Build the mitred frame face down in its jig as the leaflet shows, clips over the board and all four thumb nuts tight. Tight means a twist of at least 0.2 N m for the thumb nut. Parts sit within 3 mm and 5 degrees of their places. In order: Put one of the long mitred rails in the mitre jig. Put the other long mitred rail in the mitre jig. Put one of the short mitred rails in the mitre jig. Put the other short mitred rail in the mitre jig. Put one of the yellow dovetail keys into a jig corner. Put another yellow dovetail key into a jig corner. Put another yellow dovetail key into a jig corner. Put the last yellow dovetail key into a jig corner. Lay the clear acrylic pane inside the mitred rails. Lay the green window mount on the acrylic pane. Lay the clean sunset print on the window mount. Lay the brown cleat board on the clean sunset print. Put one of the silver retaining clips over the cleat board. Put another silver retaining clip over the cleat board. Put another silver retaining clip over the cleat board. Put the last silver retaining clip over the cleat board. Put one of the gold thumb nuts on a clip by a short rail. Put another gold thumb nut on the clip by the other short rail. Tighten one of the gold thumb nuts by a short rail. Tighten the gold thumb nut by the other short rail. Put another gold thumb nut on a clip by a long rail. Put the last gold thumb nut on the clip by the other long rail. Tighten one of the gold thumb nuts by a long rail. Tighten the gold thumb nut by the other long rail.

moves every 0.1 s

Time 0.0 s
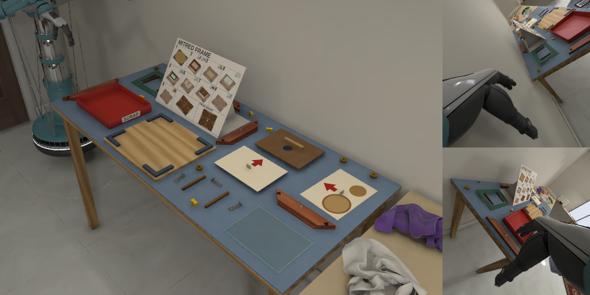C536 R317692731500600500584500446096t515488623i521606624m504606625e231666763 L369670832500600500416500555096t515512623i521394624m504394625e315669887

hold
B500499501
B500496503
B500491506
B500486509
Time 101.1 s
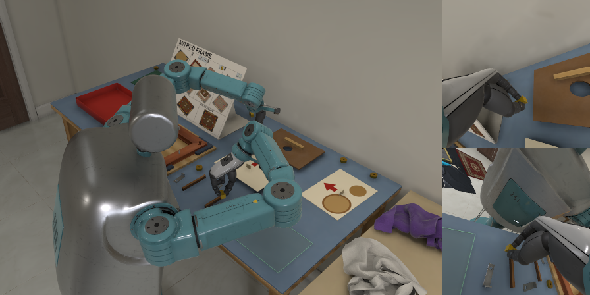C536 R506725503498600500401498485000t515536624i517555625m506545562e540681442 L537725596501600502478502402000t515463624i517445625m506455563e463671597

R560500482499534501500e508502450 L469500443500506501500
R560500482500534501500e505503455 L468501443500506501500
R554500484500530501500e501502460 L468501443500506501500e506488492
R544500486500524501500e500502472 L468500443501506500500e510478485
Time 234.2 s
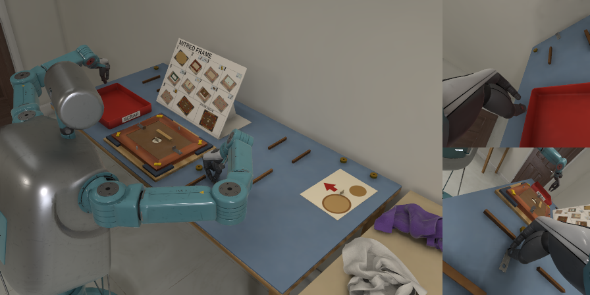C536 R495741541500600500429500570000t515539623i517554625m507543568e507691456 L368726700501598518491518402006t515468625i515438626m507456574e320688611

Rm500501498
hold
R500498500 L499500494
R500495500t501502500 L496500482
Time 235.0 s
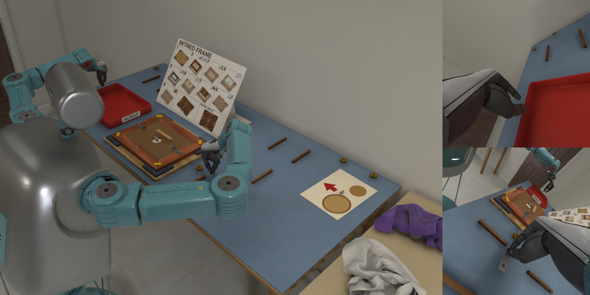C536 R492730542500600500432500573000t516539624i517554624m507544567e507684456 L367726694501598518491518402006t515468625i515438626m507456574e314688608

R455485506499533500500e497474488
R453494507500533501500e496473496
R455499508501531501500e494472508
R456500507501530501500e493474517
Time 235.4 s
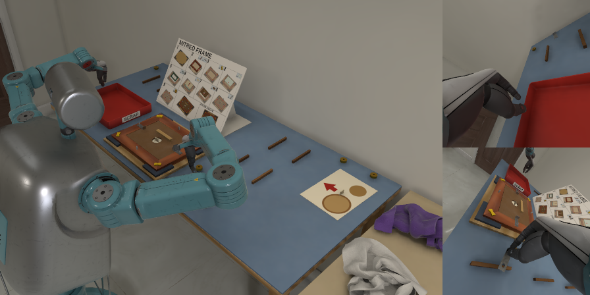C536 R474726545501600499471501596000t516539624i517554624m507544567e505673454 L367726694501598518491518402006t515468625i515438626m507456574e314688608

R455500506500530501500t500503499e494486529
R455500506500531501500e495498540
R458500507500530500500e492505551
R461500508501528500500
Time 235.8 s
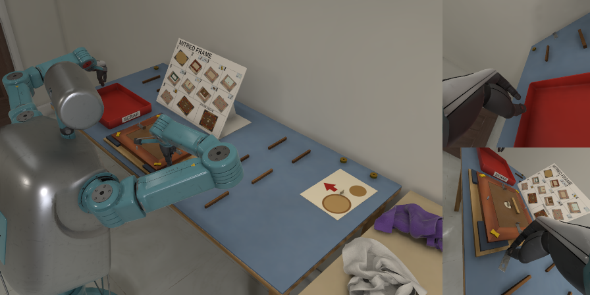C536 R455726547500600499513501599000t515540624i516554624m507544567e503670470 L367726694501598518491518402006t515468625i515438626m507456574e314688608

R473499505501520500500
R488499502
hold
hold
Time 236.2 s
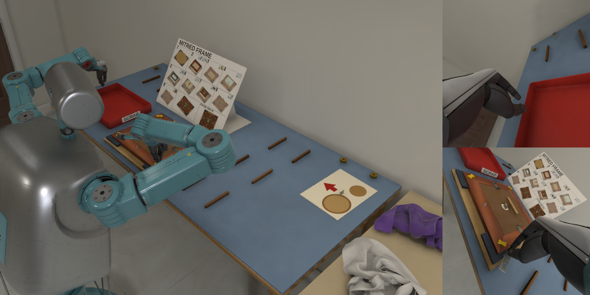C536 R448726548501600500530500595000t515540624i516554624m507544567e499668480 L367726694501598518491518402006t515468625i515438626m507456574e314688608

R500500500
B500501499
B500506495
B501515489
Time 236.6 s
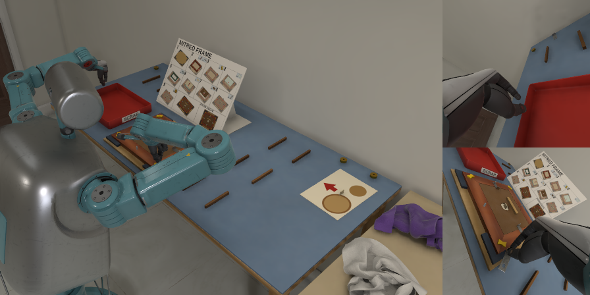C536 R448726548500600500531500595000t515540624i516554624m507544567e498668480 L368725695501598518490518402006t515468625i515438626m507456574e314688609

B501525481
B501534474
B501543468
B502550462
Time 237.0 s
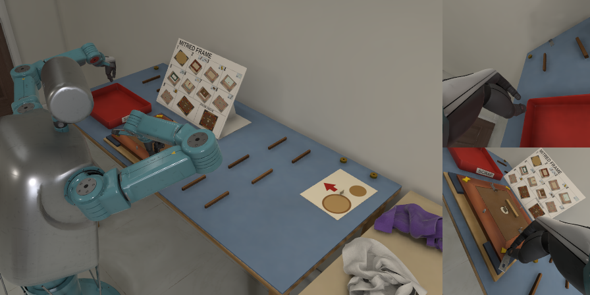C536 R444726554500600500539500592000t515540624i516554624m507544567e489668481 L376726706503598517481518403006t515468625i515438626m507456574e315688623

B502556457
B503560453
B503564450
B503567448
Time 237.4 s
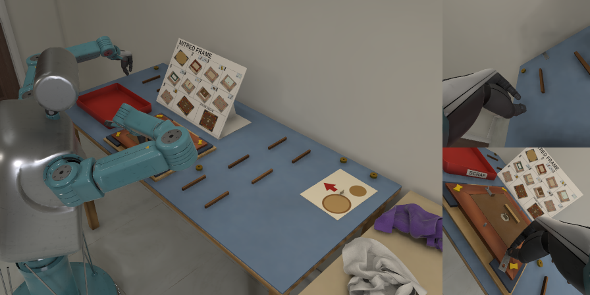C536 R437726563500600500552500585000t515540624i516554624m507544567e472668484 L393726724505598517467518407006t515468625i515438626m507456574e320688649

B503568447
B504568448
B504566449
B503563451
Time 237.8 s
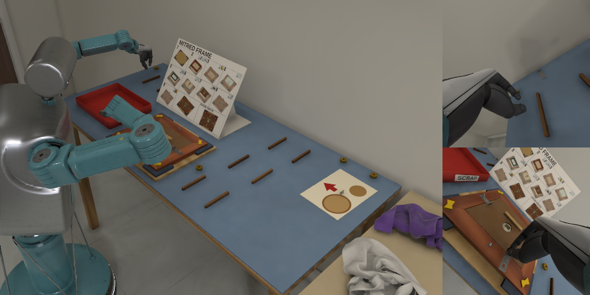C536 R432726574500600499565500576000t515540624i516554624m507544567e454668490 L414726740508598515453517413006t515468625i515438626m507456574e330688678

B503559454
B502554458
B502548463
B501540469
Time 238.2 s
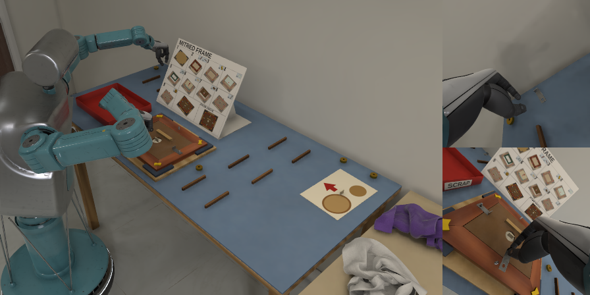C536 R429726583500600499574500567000t515540624i516554624m507544567e440668497 L432726750510598514443517420006t515468625i515438626m507456574e342688700

B501531476
B500522483
B500513490
hold
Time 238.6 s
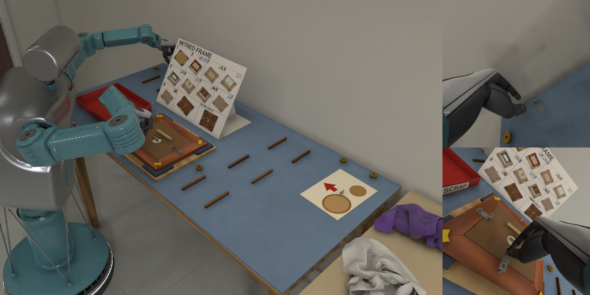C536 R428726586500600499577500564000t515540624i516554624m507544567e434668501 L438726753511598514439517423006t515468625i515438626m507456574e347688709

hold
R502504495
R503508493501500500500
R503507494
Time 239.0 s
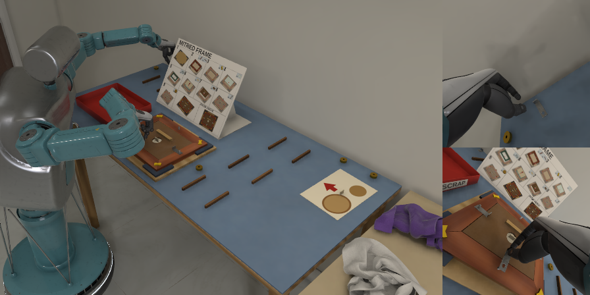C536 R429728584500600500577500564000t515540624i516554624m507544567e434670499 L438726752511598514439518423006t515468625i515438626m507456574e347688708

hold
hold
hold
hold
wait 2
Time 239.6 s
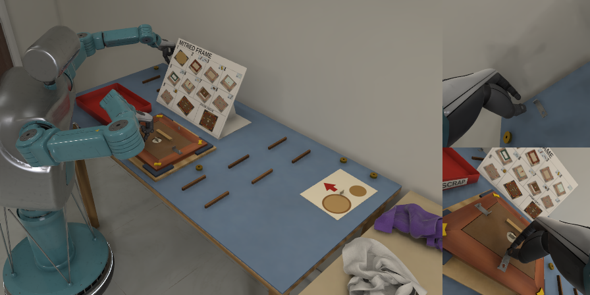C536 R429728584500600500577500564000t515540624i516554624m507544567e434670498 L438726753511598514439518423006t515468625i515438626m507456574e347688709

R499502501499501500500 L507511502
R498503501498502500500 L514522504
R500504501 L516528504
R501503500 L513526504t501496500i501505500
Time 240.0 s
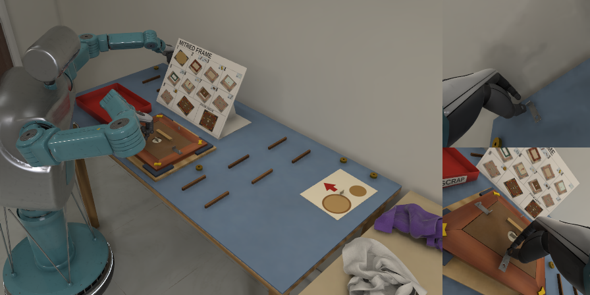C536 R429729584500600498578501563000t515540624i516554624m507544567e435670500 L443734754510598514439517423006t515468625i515438626m507456574e352689708

R501503499 L509522503t501496499i501505499
R502503500 L505519502t500493498i501508498m500500497
R502503500 L501512501t500498499i500503499m499500500
R501502500i500498500 Lt500496499i501504499m500500499
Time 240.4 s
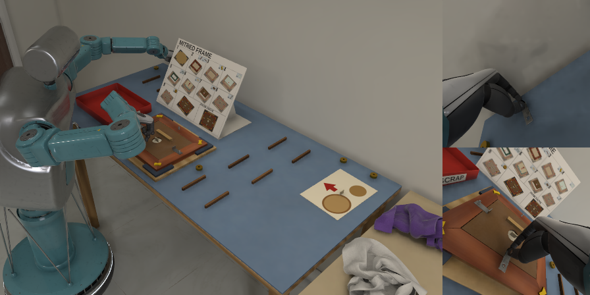C536 R430731584500600498578501563000t515540624i516554624m507544567e435671500 L445740755511598514439518423000t515462623i516445625m506456573e355691708

R500503500 Li500504499m500500498
R499504501 Lm500500497
R499506500t501504499 Lm500500497
R499507500i501497499 Lm500500497
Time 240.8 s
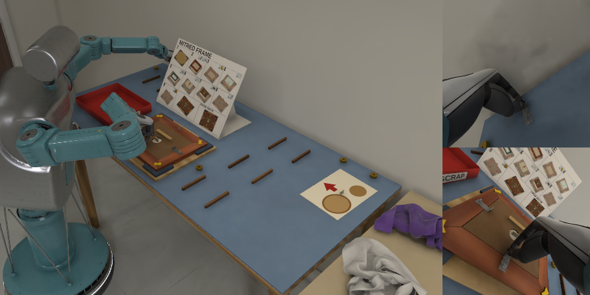C536 R430732584500600498578501563000t515540624i516554625m507544567e435672500 L445741755511598514439518423000t515461623i516446625m506456570e355691708

R500506500 Lm500500497
Lt500498500m500500497
Ri500497499
R500500500
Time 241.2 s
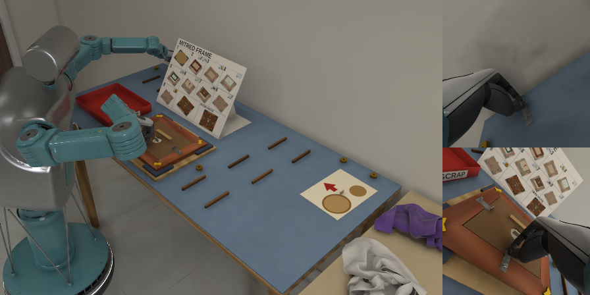C536 R429733584500600499578501563000t516540624i517554625m507544567e436673501 L445740755511598514439518423000t515460623i516446625m506456567e355691708

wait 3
Lt500499500i500502500
Lt500500499i500501500
Lt500501500i500499500
Lt500502500i500498499
Lt500503501i500497500
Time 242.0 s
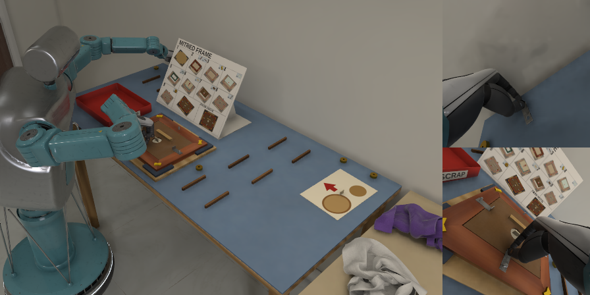C536 R429733584500600499578501563000t516540624i516554625m507544567e436673500 L445741755511598514439518423000t515461623i516445625m506456567e355691708

Lt500504501
hold
Lt500505501
Lt500505501
Lt500506501
L501501501499500501500
